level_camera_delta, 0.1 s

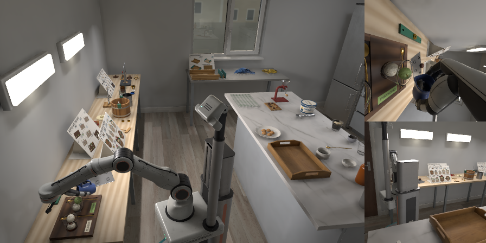R -577 1092 1153, 64 62 45, -58 1 81, 63, tips 21 25 177, 30 109 178, 6 110 178, -18 103 173, -39 117 155. Base. Camera 1242, 1 47 88, 100 -1 0

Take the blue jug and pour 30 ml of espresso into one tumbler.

R499496499504500495485t500524495i500487498m501490498r500501500l500500500 B500500500
